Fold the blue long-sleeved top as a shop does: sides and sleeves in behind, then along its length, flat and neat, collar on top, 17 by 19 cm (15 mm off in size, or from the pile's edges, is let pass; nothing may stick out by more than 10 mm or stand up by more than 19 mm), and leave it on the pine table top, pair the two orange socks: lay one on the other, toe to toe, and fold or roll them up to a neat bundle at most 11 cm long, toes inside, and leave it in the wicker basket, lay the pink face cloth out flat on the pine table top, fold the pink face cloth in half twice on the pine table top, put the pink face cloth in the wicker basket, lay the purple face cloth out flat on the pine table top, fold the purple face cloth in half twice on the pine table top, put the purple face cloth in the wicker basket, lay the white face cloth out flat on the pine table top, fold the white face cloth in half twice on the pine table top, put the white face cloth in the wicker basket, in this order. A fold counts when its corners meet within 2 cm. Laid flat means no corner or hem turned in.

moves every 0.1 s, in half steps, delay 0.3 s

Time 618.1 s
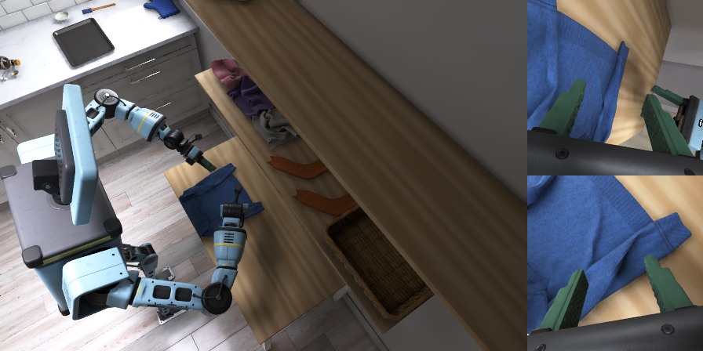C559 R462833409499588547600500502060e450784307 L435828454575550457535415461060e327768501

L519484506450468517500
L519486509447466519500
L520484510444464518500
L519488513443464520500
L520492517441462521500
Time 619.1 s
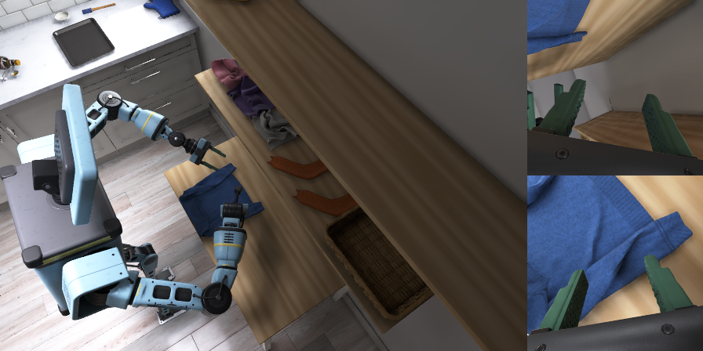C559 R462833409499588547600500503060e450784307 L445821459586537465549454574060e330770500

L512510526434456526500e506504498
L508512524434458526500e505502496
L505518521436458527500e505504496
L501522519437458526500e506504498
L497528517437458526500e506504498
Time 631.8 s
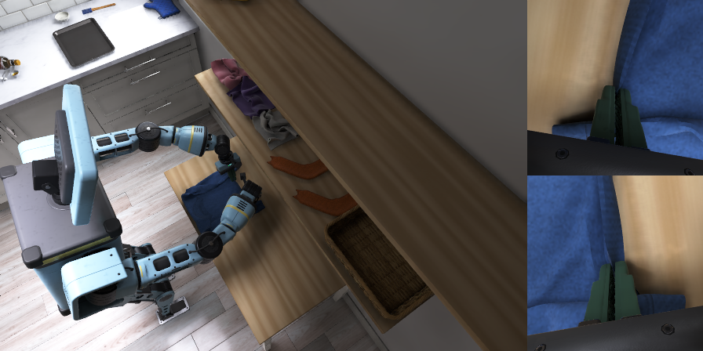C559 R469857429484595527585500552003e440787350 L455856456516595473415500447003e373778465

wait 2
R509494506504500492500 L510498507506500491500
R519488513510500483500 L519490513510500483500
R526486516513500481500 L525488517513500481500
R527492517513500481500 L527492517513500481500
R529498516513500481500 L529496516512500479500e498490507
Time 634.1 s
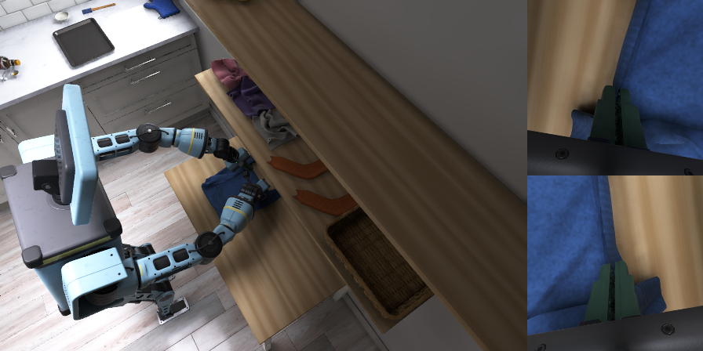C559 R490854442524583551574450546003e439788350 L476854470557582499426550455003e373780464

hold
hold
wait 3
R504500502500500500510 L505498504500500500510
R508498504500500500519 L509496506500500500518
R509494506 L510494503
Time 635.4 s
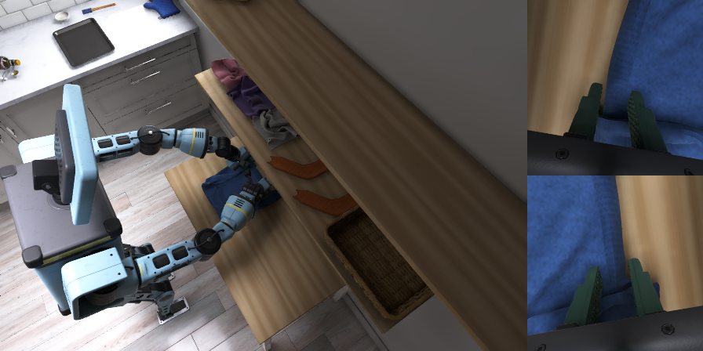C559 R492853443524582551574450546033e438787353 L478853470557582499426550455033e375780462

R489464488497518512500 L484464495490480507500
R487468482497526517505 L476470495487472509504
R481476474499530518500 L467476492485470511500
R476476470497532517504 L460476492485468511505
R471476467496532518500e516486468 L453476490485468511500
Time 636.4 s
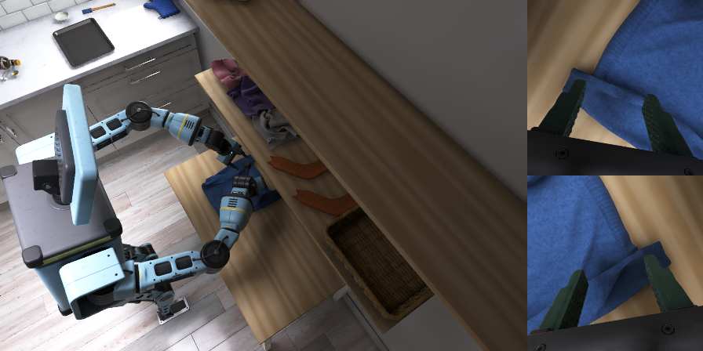C559 R483835434523589539594469514060e448779339 L464835467545589503445531422060e368760478

R456488463495532521500 L444488477485470511500
R458490466494530519505 L448488476485468511506
R458490469496532515500 L452488475488468511500e489478508
R459488471497534512505 L454488474491466511505e494476505
R457488472495534511500 L456488473494466509500e492476503
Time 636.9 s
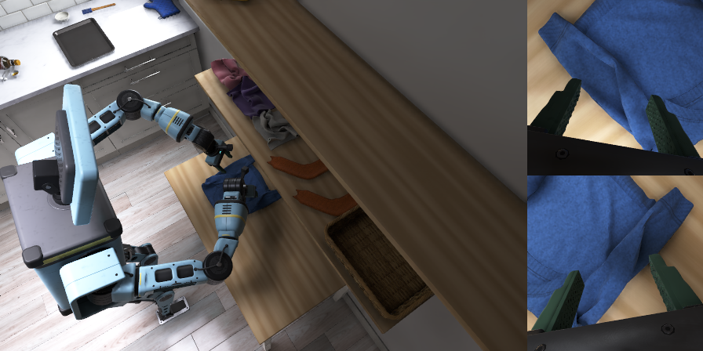C559 R472831422518594530598486485069e450779330 L448831462535594502469514406069e361752485

R457492472493534510506 L454492474494466509505
R456490473494534509500 L454488474494466509500
R452494471494534509505 L453494473494464509505
R453492470494534509500 L454490471496464508500
R452492471493534510505e502502496 L452490471496466508505
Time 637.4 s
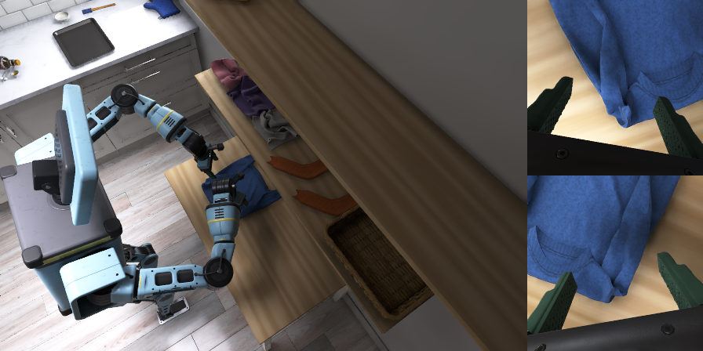C559 R461828414515597521589496455085e451780326 L435827455526597504499504400085e358746487

R449494471493534510500e500502497 L450494469494466509500e497486500
R449494471494534509505 L452496468494466509505e499486498
R449494471494534509500 L451494467496466508500e499488498
R450498472494532509500 L452498465494468509500e500494500
R468498484496520505500 L473498480496480505500
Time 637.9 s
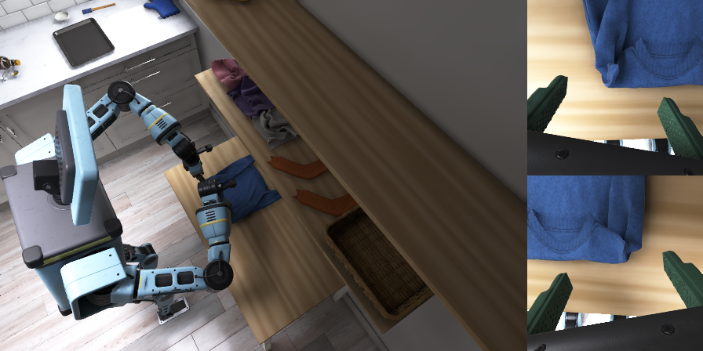C559 R447826406512599511570499428095e450781324 L422826447516599506532501405095e356743488

hold
L500500500
hold
hold
hold
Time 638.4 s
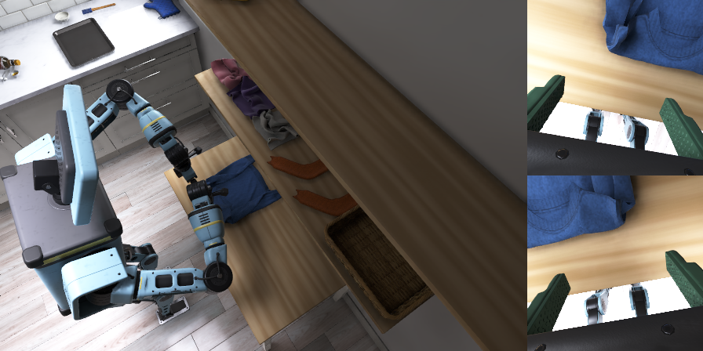C559 R437825400509599506552500415100e450784324 L413825440509599506552500415100e356741487

R500498500
hold
hold
hold
R505504504503486500494 L507504502499514498495
R510508510504470499489 L514508505498530497489
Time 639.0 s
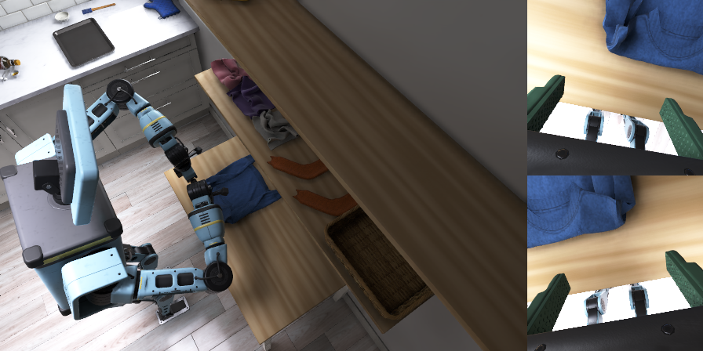C559 R437825401509599505552500415100e450784324 L413825440509599506552500415100e356741487

R513512511506464498500 L515512507498536494500
R513512511507464500494 L515512507498536494483
R513512511506464501500 L515512507496536495500
R514512512506464498494 L516512505496536495494
R514514512506464498500 L515516507499536496500
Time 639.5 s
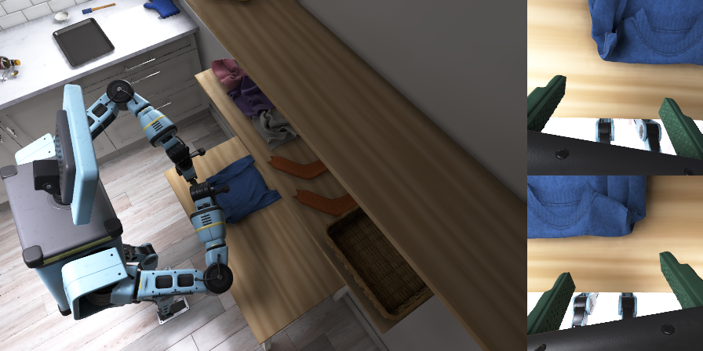C559 R439826402508599510567502426089e450784322 L415826441513599503536498407097e355743489

R514516512507464500494 L518516507499536496494e498510501
R514516512507464500500 L518516507498536494500e498510501
R514516512504466499495 L518516507496536495494e497514502
R512520513504466499500 L518520507496536495500e500518503
R513516515507464500494 L520516507498534494495
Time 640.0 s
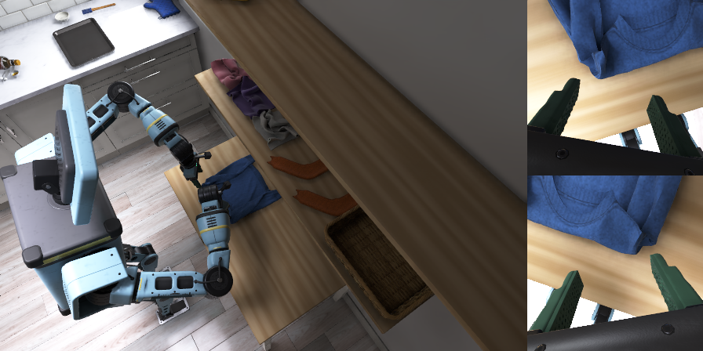C559 R443830406503598518590505457071e450784320 L420830443517598495498495400071e354747490

R514518512507464500500 L516520505498536494500
R515516514507464500494 L519516506498536494494
R514518519506464498500 L522518503499536496500
R515520524505464496495 L528522502499536496495
R515522531506466495500 L535522497498536494500
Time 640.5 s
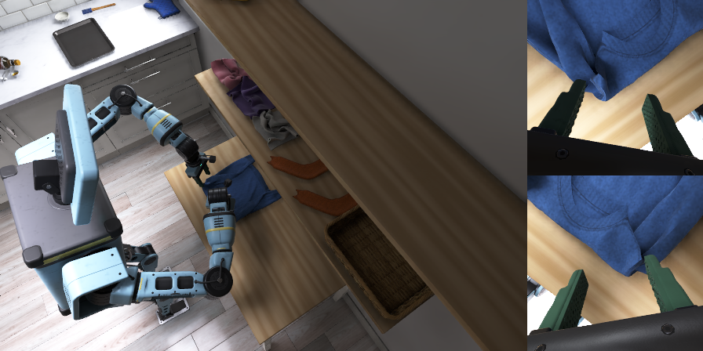C559 R447835409496597523599507490054e450785320 L425835445519597486464494407054e354751490

R513524538508466497494 L538524495500536493494
R510526537506464498500e494500536 L539524492500536493500
R509526536505464496495 L536526491501536494494
R507524530506464495500 L530526493501536494500
R504526522506466498500 L522528493500534493500
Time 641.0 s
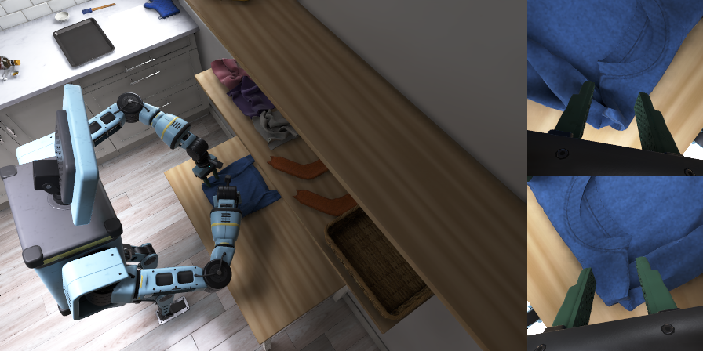C559 R451841418489596526597504524043e448786326 L434841445518596479434496425043e358759487

R501526512504476499500 L512526493499524496500
R499526506503488498500 L503526498500514497500e507512490
R500526500502494499500 L500524500
R500526500500498500497 L500526500
R500526500500500500497 L500528500
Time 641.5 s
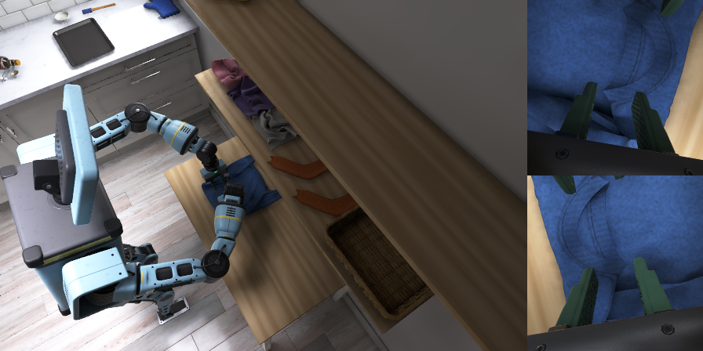C559 R452849424484595526586501551038e446788334 L440849443516595474416499446037e363768481

R500524500 L500524500
R502516499 L500514500
R500506500
L500500500500500500497
hold
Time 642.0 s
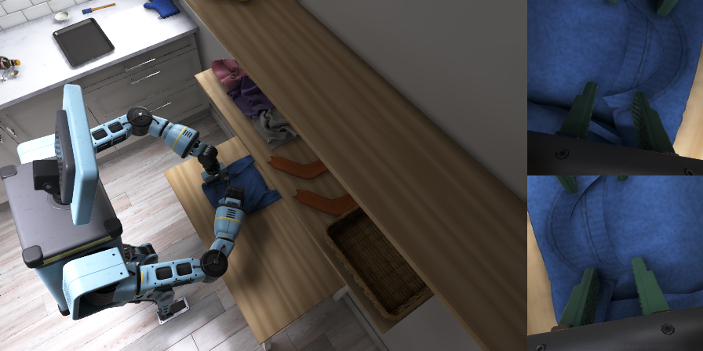C559 R452856424483595526585500552035e444791335 L440855443516595474415500448037e364771479

hold
hold
R499500498500500500496 L499502498500500500497
R496502498500500500490 L496502498500500500490
R496502498 L496502498
R496500498500500500494 L497502500500500500495
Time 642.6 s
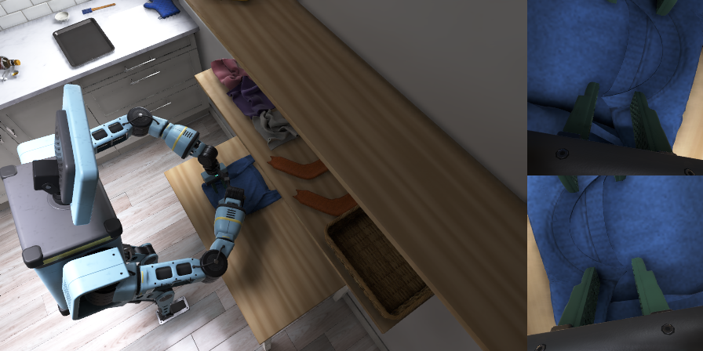C559 R452856424483595526585500552035e444791335 L440856443516595474415500448034e364772479

R498500497 L496502498
R498500497500500500494 L496502498500500500493
R496500498 L496502498
R496500498500500500495 L496502498500500500496
R496500498 L496502498
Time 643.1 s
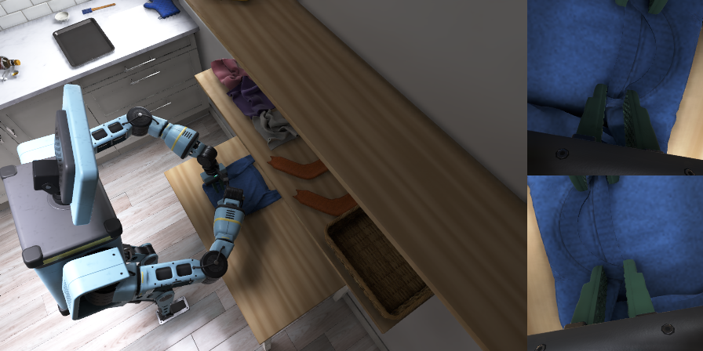C559 R451856423483595526585500553019e444791334 L439856442516595474415500448019e364772480

R496500498500500500495 L497502500500500500495
R496500498 L496502498
R496500498 L496502498
hold
L497502500
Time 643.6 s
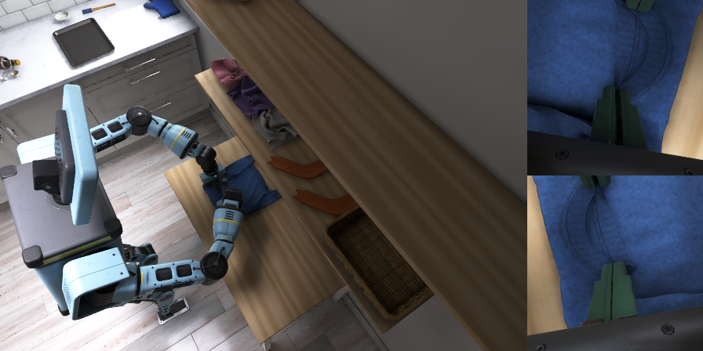C559 R450856422484595526585500553000e444792333 L438856441516595473415500448003e363772480

hold
hold
hold
R501496502500500500512
R504492502500500500524
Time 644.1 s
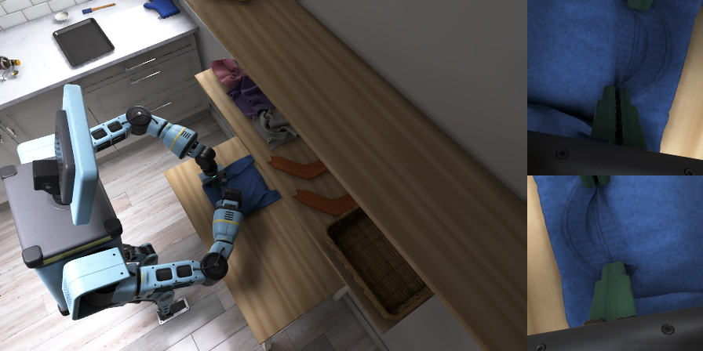C559 R450856422484595526585500553000e444792333 L438856441516595473415500448003e363771481

R508492504
R509498506500500500514
R509500506
R509502506
R507506502
